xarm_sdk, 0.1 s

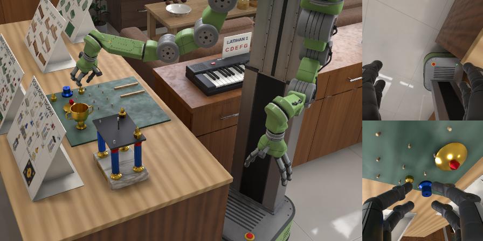R 382 -719 890, 1 -43 -90, 100 0 1, 30, tips 18 -23 147, 18 22 147, -18 23 147, -18 -23 147. L 383 251 908, 0 0 -100, 0 -100 0, 126, tips 18 74 147, 18 -74 147, -18 -74 147, -18 74 147. Base. Camera 1532 731 1956, -65 -49 -58, -63 78 4
right.set_servo_cartesian([382.4, -718.9, 889.7, 179.1, 25.5, 89.6])
right.set_gripper_position(200)
right.move_thumb(18.3, -23.2, 146.9)
right.move_index(18.4, 22.4, 146.5)
right.move_middle(-18.4, 22.8, 146.6)
right.move_ring(-18.4, -23.0, 146.7)
left.set_servo_cartesian([383.4, 251.1, 908.2, 180.0, 0.1, 0.0])
left.set_gripper_position(850)
left.move_thumb(18.4, 74.0, 146.6)
left.move_index(18.4, -74.1, 146.5)
left.move_middle(-18.4, -74.1, 146.5)
left.move_ring(-18.4, 74.1, 146.5)
base.move(0.0, 0.0, 0.0)

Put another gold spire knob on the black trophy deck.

right.set_servo_cartesian([359.2, -762.8, 876.7, 179.4, 29.7, 91.2])
right.set_gripper_position(202)
right.move_thumb(18.3, -22.5, 147.2)
right.move_index(18.4, 22.7, 146.6)
right.move_middle(-18.4, 23.3, 146.9)
right.move_ring(-18.4, -23.3, 146.8)
left.set_servo_cartesian([383.5, 251.0, 908.1, 180.0, 0.1, 0.0])
